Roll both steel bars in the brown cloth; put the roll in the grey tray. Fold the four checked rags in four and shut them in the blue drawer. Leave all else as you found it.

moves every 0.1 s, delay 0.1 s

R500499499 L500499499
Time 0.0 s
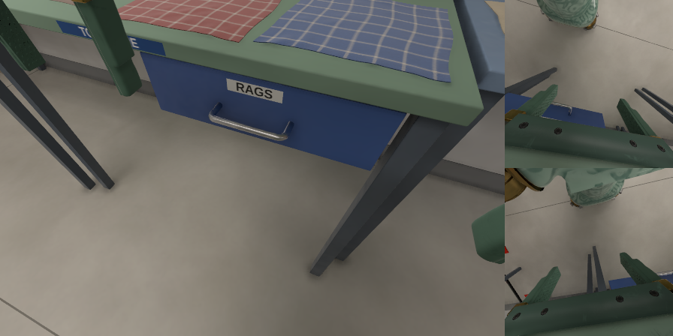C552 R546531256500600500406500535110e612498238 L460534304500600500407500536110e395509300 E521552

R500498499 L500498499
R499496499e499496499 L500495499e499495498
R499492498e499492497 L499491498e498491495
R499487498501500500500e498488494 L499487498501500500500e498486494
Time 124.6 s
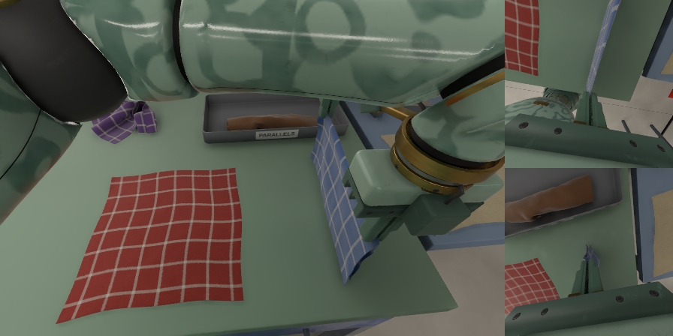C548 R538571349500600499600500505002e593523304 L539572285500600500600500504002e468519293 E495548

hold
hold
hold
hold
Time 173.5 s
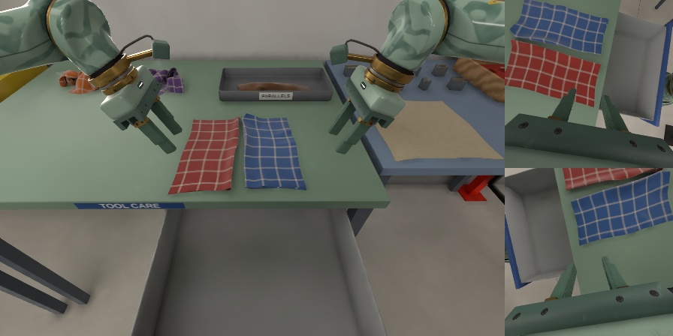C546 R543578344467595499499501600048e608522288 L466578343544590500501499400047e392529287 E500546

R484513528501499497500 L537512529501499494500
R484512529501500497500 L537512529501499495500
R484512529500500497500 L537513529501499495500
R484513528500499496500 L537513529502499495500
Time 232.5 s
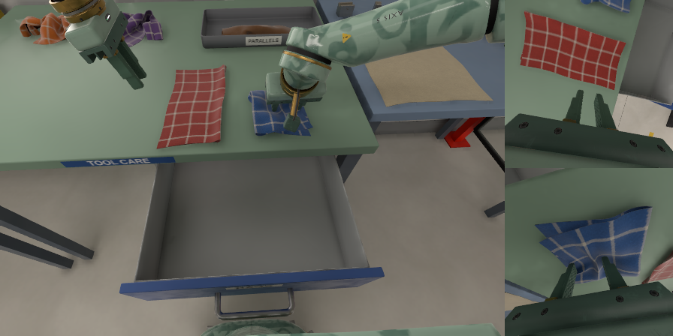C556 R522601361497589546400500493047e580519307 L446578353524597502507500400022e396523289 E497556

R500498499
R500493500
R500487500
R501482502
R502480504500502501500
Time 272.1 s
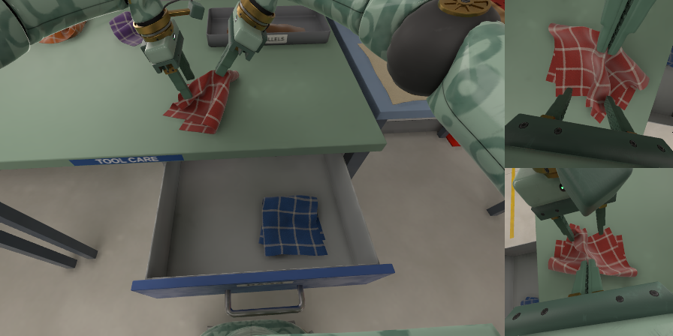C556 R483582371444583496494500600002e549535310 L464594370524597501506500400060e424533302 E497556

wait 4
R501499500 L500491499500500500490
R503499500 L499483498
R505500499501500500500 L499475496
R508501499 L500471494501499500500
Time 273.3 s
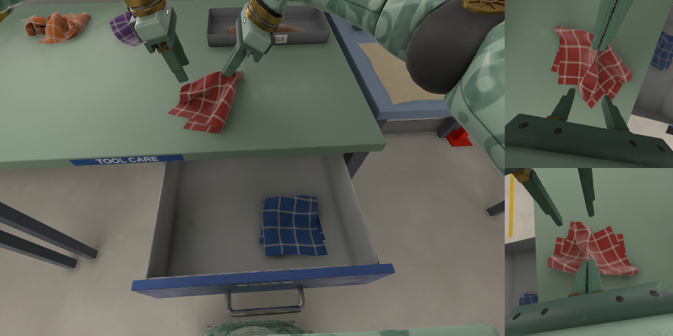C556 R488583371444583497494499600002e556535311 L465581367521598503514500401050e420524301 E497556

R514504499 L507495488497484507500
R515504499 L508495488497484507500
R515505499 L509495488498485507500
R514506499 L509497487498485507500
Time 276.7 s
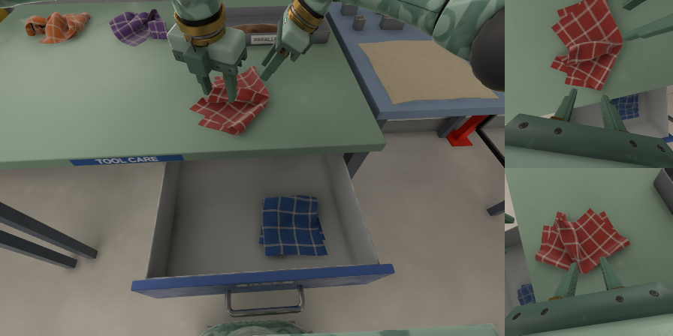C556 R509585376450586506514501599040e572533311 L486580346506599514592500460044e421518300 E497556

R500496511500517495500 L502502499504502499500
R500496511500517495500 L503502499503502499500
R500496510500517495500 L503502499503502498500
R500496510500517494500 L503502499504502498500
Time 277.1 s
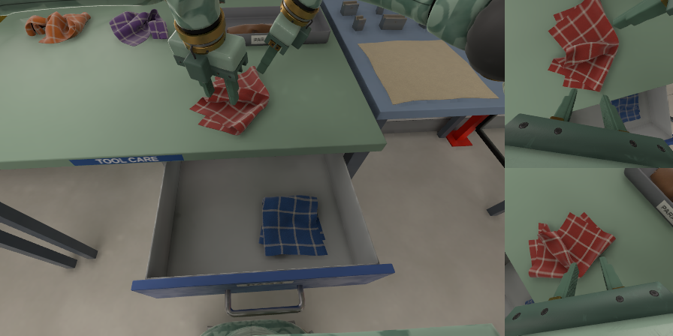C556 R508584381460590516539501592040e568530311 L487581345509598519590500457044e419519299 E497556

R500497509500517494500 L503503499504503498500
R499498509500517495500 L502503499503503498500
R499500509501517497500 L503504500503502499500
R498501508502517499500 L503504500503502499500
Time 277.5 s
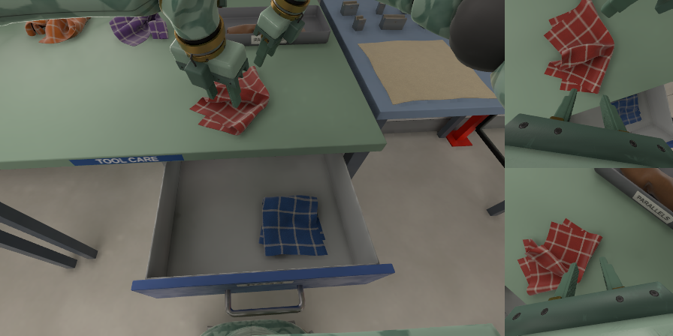C556 R508583385472593524561498579040e562528311 L488582345513596524588500453044e417521299 E497556

R497502508504517501500 L503504499503502499500
R497503507505517501500 L503504500502502499500
R496504506504517501500 L503505500502501498500
R496504506504517501500 L503505500502501498500
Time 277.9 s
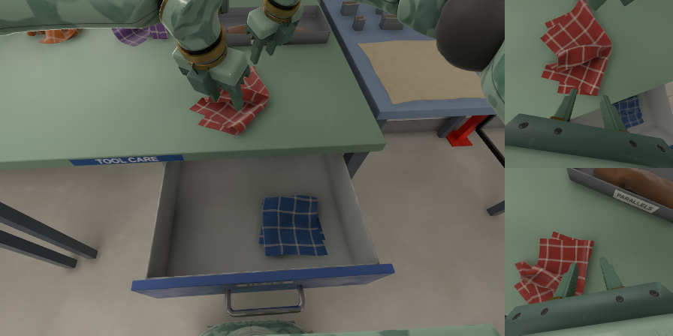C556 R507584389480592534579495561040e559528311 L490584345515595527587501451044e417522299 E497556

R496504507504517501500 L502505500503502499500
R497504507504517501500 L503505501503502499500
R497504506504517501500 L503505500502502499500
R497504505504516501500 L503505500502502499500
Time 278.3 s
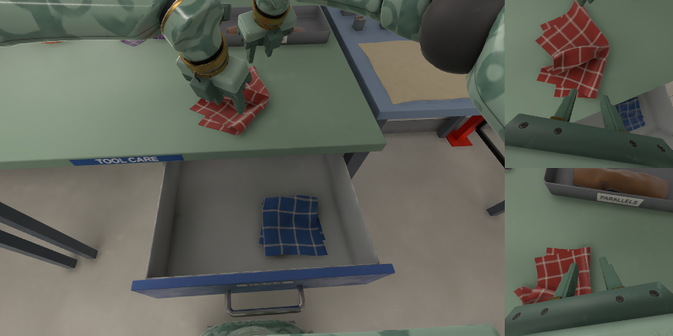C556 R506587392488590543592493539040e554529311 L491587346517594530586501449044e416524299 E497556

R497503504503513501500 L502504500502501499500
R498502503502509500500 L501503500501501499500
R500500501502505500500 L501501500
hold
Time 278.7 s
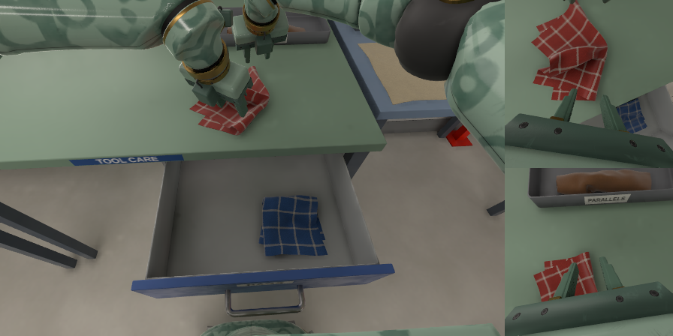C556 R505588394496588548598493520040e548530310 L492589346519593532585500447044e416526299 E497556

hold
hold
R498504502501499499510 L501504501501502500506
R497509504502498499500 L504510502501504499500
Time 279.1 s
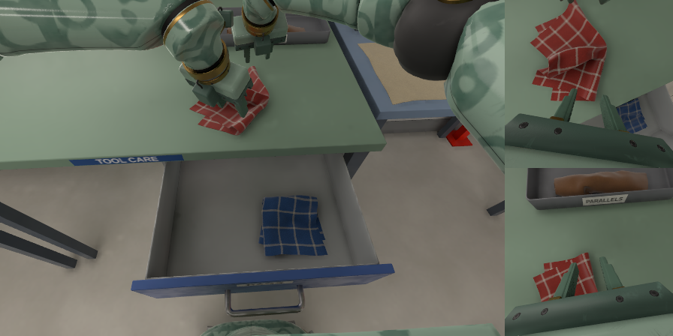C556 R505588394497587549598493519040e549530310 L492589346519593532585500447044e416526299 E497556

R496514506503498499500 L505516503500505499500
R496517506503498499500 L505519504500505500500
R497517505 L504519502500504500500
R499516503 L502517501
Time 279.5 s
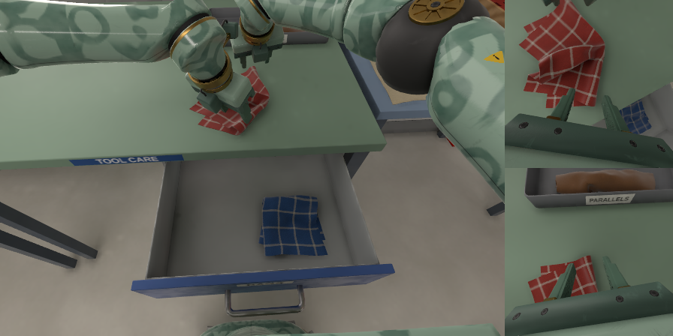C556 R503594397497586552597491521050e545535309 L494595348522593531581500441050e417530300 E497556

R499512501501500500500 L501513500
R499509500 L501509499
R500507499 L500506499
R500505499 L500505500
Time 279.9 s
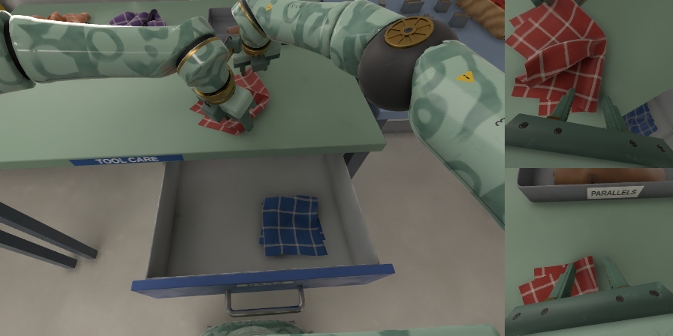C556 R503600398497585552597490521050e542540309 L495601348523593530580500440050e418534301 E497556

R500503500 L500504500
R501503499 L500503499
R500504499
L500501500
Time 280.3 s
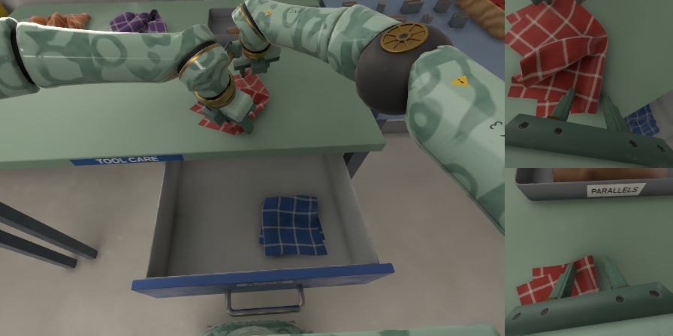C556 R503601398497585553597491521050e542541309 L495603348523592531580500440050e418536301 E497556

hold
hold
R501503499499500500460 L500501500500500500460
R501503499499500500460 L500501500500500500460
R501503500500500499460 L500501500499500500461
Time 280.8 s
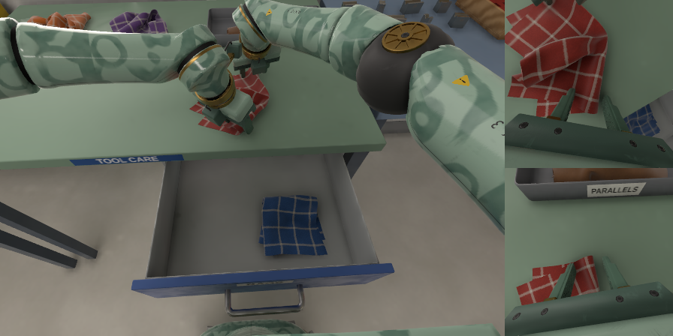C556 R503601398496585553597491521046e543541309 L494603348523592531580500440039e418535301 E497556

R501502500500500499493
hold
R500501499500500500495
hold
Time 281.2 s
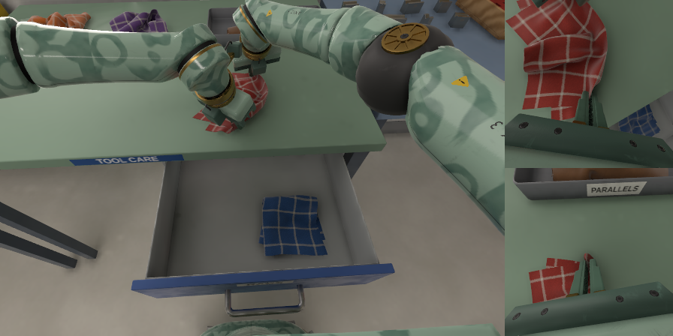C556 R503602398496585553597491521006e543541309 L494603348523593530580500440003e418535301 E497556

hold
hold
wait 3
R500499499 L500499497500499500500
R501496499 L499496494
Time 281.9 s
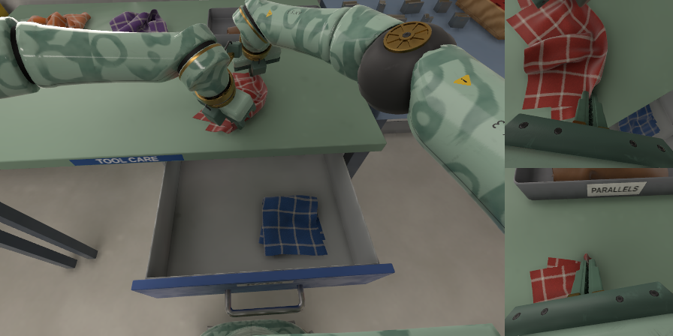C556 R503602398496585553597491521003e543541309 L494603348523593530580500440003e418535301 E497556

R501492500 L498492491501499500500
R501488499 L498489489501498499500
R500486498 L499487489
R501485499500501500500 L500486490500498500500
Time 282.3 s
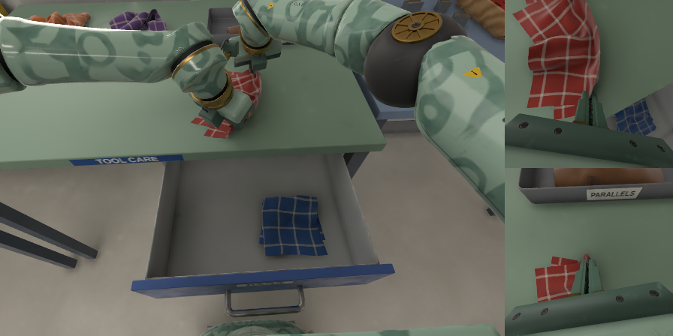C556 R503598397497585553597491521003e544538309 L494600344523592532582500442003e416534300 E497556

R501483499499502501500 L502484490500494500500
R501480498499504501500 L503481490499489500500
R502477498500505502500 L505478490499487501500
R502477498500505502500 L507477490499487501500
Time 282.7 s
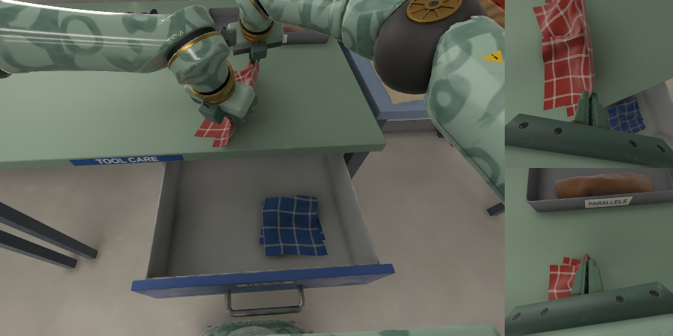C556 R503590397497585552598492517003e545534309 L494592341519592534588500452003e416529300 E497556

R503477498500506503500 L509476491499487501500
R502477498501506503500 L509476492499486501500
R502476499501506502500 L508476492498485500500
R502475499501506502500 L509477491498485500500
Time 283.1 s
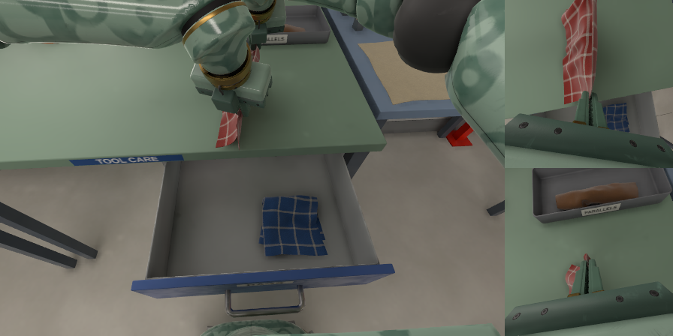C556 R504581396498585552600496509003e547527309 L498582338511592536595500470003e421522300 E497556

R502476498501507502500 L510477491497485500500
R503477499501507502500 L510478491497485501500
R502481500501506501500 L508482492497488501500
R501486500501504501500 L506487494498492500500
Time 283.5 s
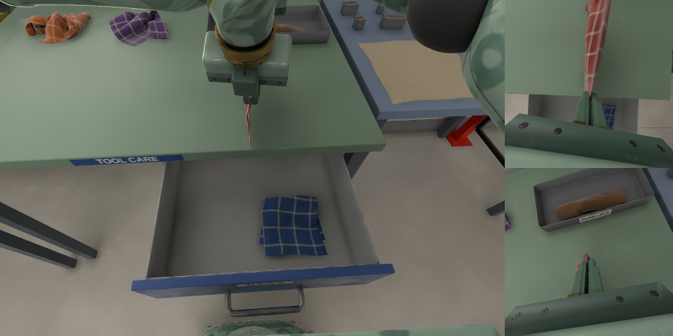C556 R504571394501586552600499500003e547522308 L502573335503593536600500492003e429515300 E497556

R501493501501502500500 L503493496499496500500
hold
hold
hold
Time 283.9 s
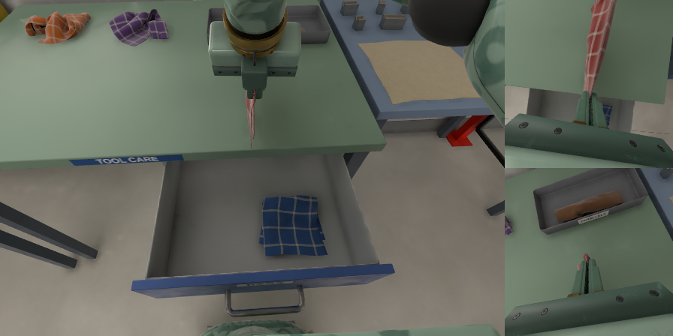C556 R505569394502586551600500497003e546520308 L503570335501594535600500497003e432512300 E497556

hold
hold
hold
hold
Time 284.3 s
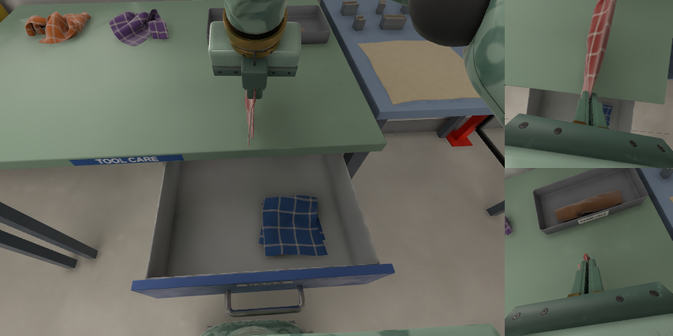C556 R505569394502586551600500497003e546520308 L503570335501594535600500497003e432512300 E497556

hold
hold
hold
hold
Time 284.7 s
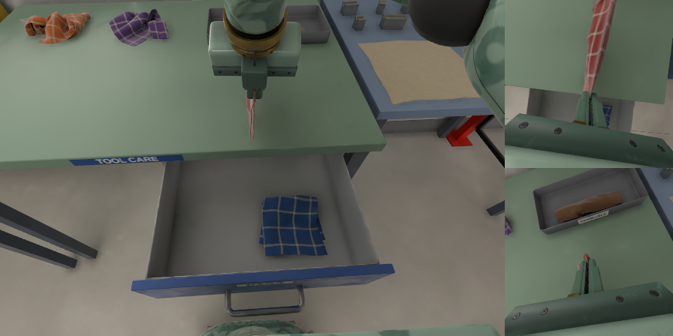C556 R505569394502586551600500497003e546520308 L503570335501594535600500497003e432512300 E497556

hold
hold
hold
hold
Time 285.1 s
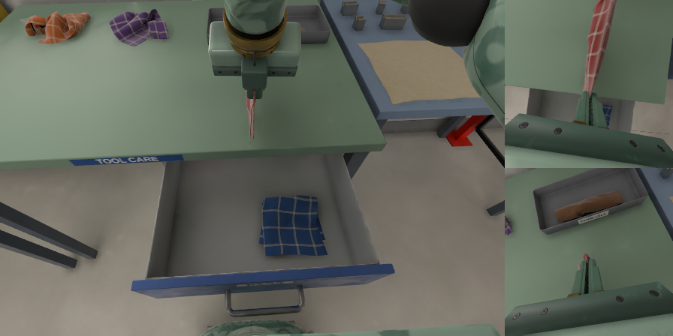C556 R505569394502586551600500497003e546520308 L503570335501594535600500497003e432512300 E497556

hold
hold
R509499504 L509500498
R518500505 L519501499498499500500
R528500507502499500500e524493502 L530501501
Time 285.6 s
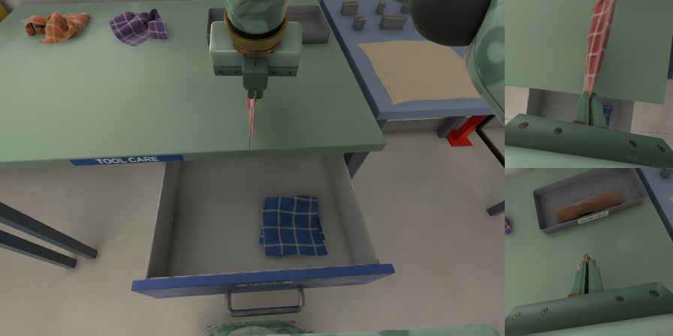C556 R506569394502586551600499497003e548520308 L504570335501594535600500497003e433512300 E497556

R533500508502498500500 L536501502499499500500
R535499508502498500500 L539500502499498500500
R536500507501498500500 L540500502
R537501508501498500500 L540501503499499499500
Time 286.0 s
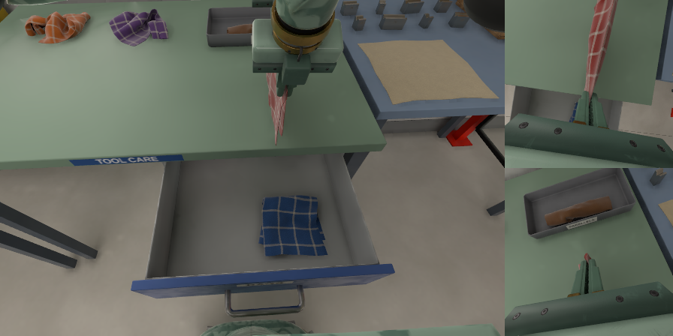C556 R518569396501585552600500499003e559517309 L518570337499594534600500500003e448513301 E497556

R536500508502498500500 L540501503499498499500
R536501507502498500500 L539501503
R532502507501498500500 L535502502500499500500
R513508505501498500500 L515508500
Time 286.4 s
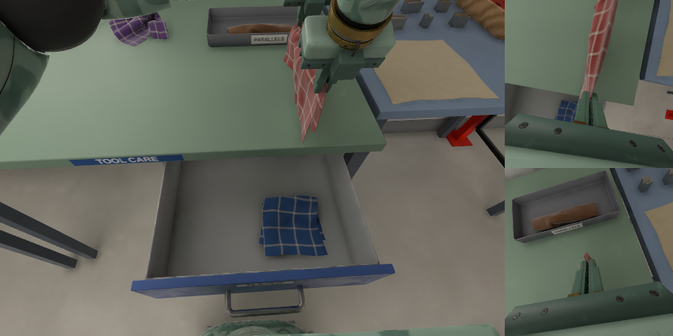C556 R533569398499585553600500502003e571517308 L534571340499594533600500503003e466516297 E497556

R492513503 L493514498
R479516502 L480516497499500499500
R478516502 L479517496
R480517501 L481518496
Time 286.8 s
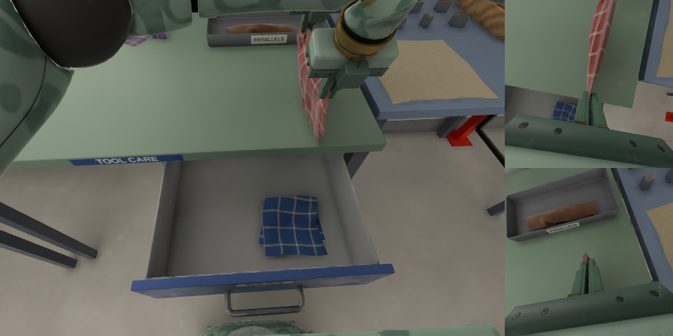C556 R533574399498585553600500504003e571520309 L535576340499594535600500504003e467519298 E497556

R481518501 L481518496
R480518501 L480519496
R479518501 L480519496
R480519501 L480519496
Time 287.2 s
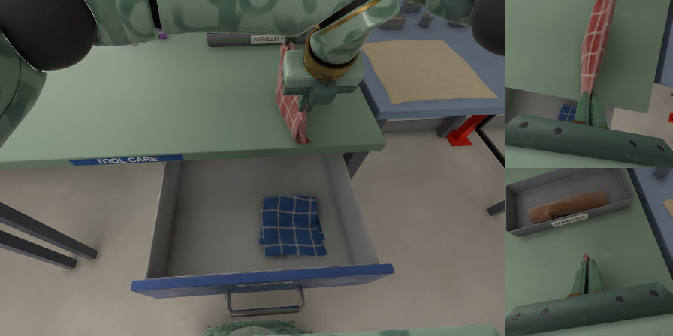C556 R524582399498585553600500503003e564524310 L526583340499594534600500504003e458522301 E497556

R482519502 L481520496
R482519502 L482520496
R482518501 L482519496
R484515501 L485516496
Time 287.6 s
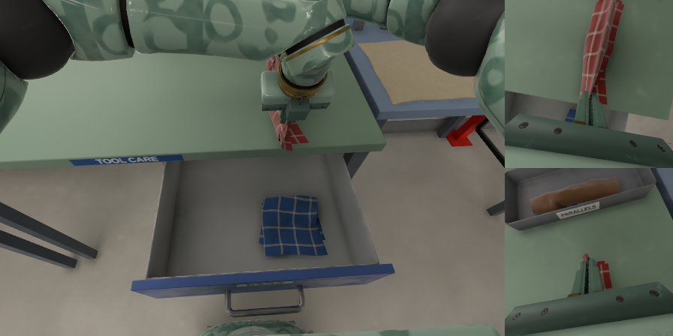C556 R516590399498585553600500503003e556530311 L518591340499594534600500504003e450525303 E497556

R488511502 L488512496
R490509502 L490510496
R491508501 L490510496
R491508501 L490510496
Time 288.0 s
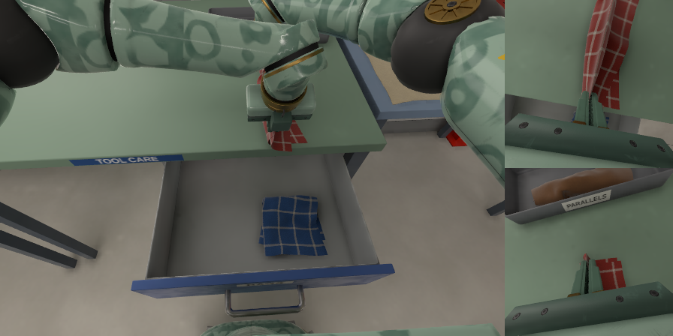C556 R510595399498585553600500503003e550535310 L512597339499594534600500504003e444528304 E497556

R490508502 L491509497
R492506502 L492507497
R494504502 L494505497
hold
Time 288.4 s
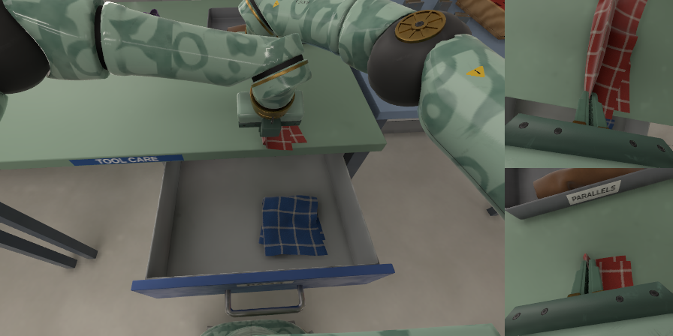C556 R506599399498585553600500503003e545538309 L509600339499594534600500504003e441530304 E497556

hold
hold
R498499501502500500500 L497501496
R495498501 L494500496
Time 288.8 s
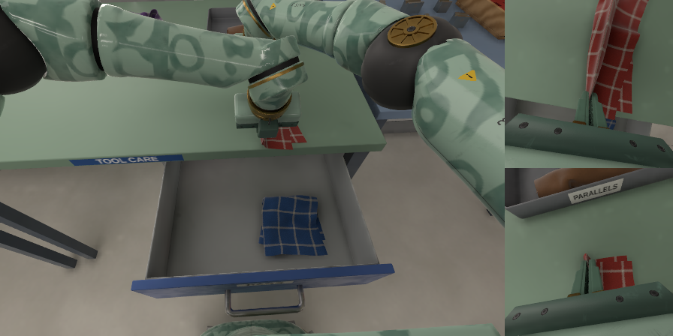C556 R506599399498585553600500503003e543539309 L508601339499594534600500504003e440530304 E497556

R492498501503500500500 L490499496500501500500
R489498500503499500500 L489499496501501501500
R489497500503499500500 L488499496501500501500
R489497499503500500500 L488499496
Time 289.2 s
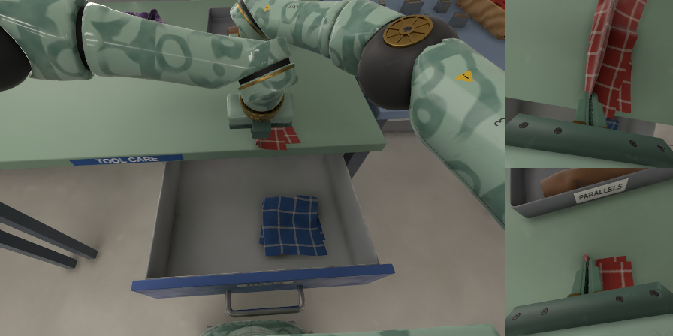C556 R502599398498584555600500504003e542539309 L504600339499593536600500503003e437529304 E497556

R488498499503500500500 L487500497501500500500
R488499500503500500500 L487500497
R488500500503500500500 L487501497501500500500
R488500499503500500500 L488501497501500500500
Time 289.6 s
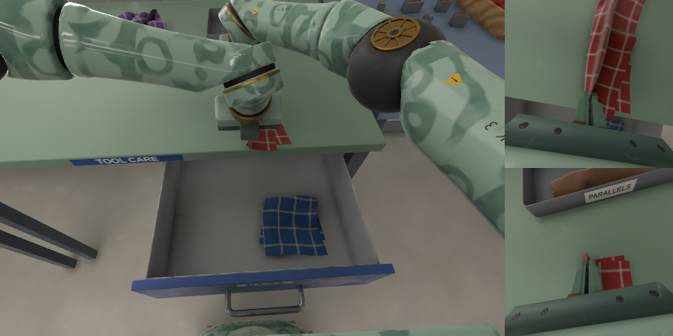C556 R497598397498582557600500504003e539539308 L499600338499593538600500504003e432528303 E497556

R491500499503500500500 L491501497501501501500
R494500500 L494501497
R497500501 L497501498500500500500
hold
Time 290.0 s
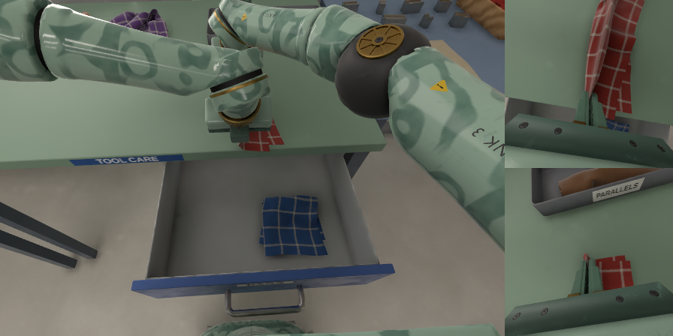C556 R493598397498581559600500504003e535540307 L495600338498592540600500503003e428528303 E497556

hold
hold
R500495501504499500500 L499497498
R499491501506499500500 L498493498500500500500
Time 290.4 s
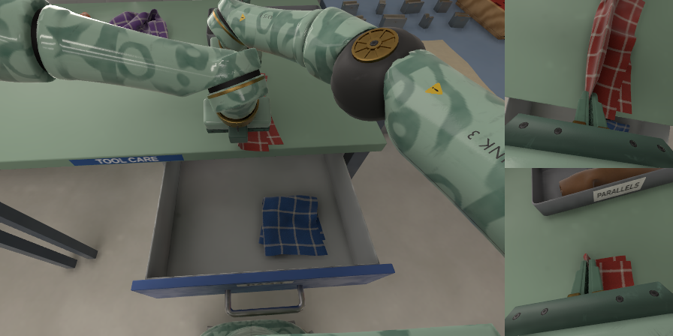C556 R493598397498581559600500503003e535540306 L495600338499592540600500504003e428528303 E497556

R499487500508500501500 L498488498501500501500
R497485499510500501500 L497485498501501501500
R496486499510500500500 L495486498501501500500
R492489499509499500500 L492490498501500500500
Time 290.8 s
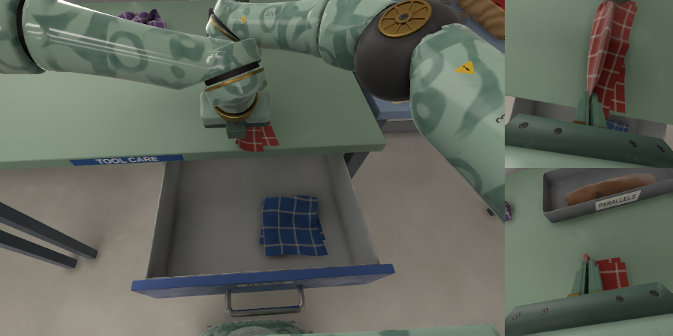C556 R492594396497574567600500504003e541534308 L494596338498591541600501504003e427525302 E497556

R489496499 L489496498501500500500
R488501499502500501500 L488501498
R489504499 L489505498501500500500
R489506499 L490506498
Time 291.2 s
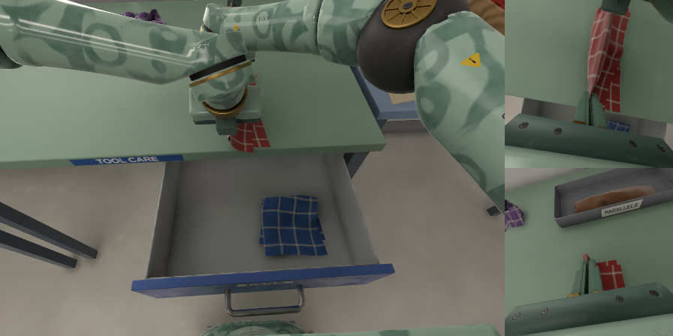C556 R488592396497569572600500504003e539533308 L490594338498590543600500504003e422524301 E497556

R491507500 L491507498
R492507500 L491508499
R492508500 L492509499
R492507500 L493508498
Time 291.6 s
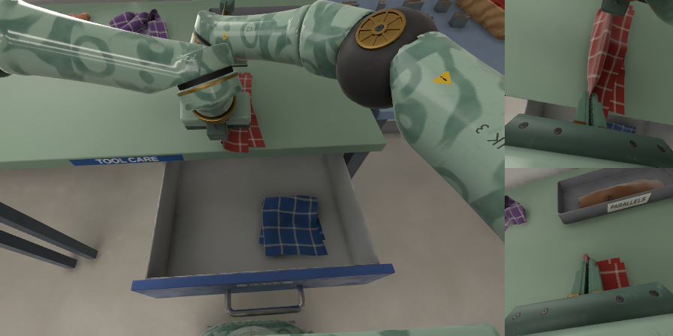C556 R484595395497569572600500504003e535537306 L486597337498590544600500504003e419525300 E497556

R494506499 L494506498
R496503500 L495505499
R499502500
hold
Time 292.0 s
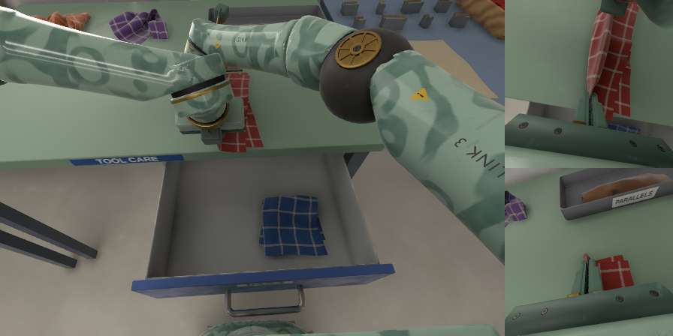C556 R482597395497569572600500504003e531540305 L484599337498590544600500504003e417527300 E497556

R500499500
hold
hold
L499500498500500497500
R499500500 L499500498500500494500
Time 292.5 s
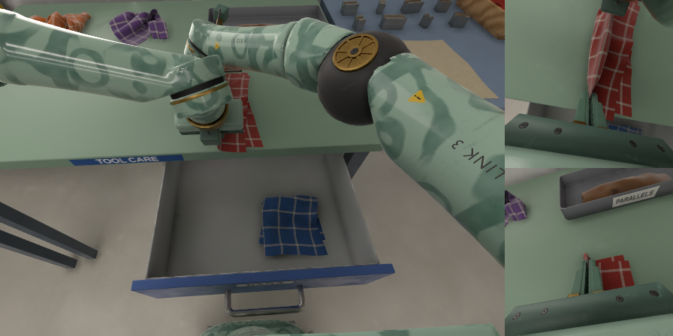C556 R482598395497569572600500504003e531540305 L483600337498590544600500504003e417527300 E497556

R498500500 L498500499500500491500
R498499500 L497501499500500488500
R498499500 L497501498500501487500
R498499499 L497500498500501487500
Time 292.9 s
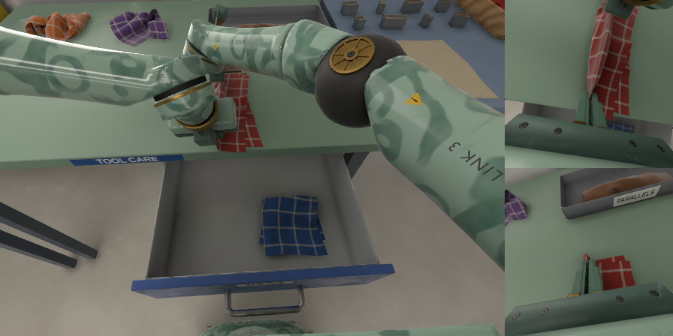C556 R481598395497569572600500504003e530541304 L483600337509589544599488504003e409531297 E497556

R498500499 L497500499500500487500
R499499500500500499500 L497500499501500487500
R499500500 L497500499501500489500
R499499500 L497500499500500492500e487506491
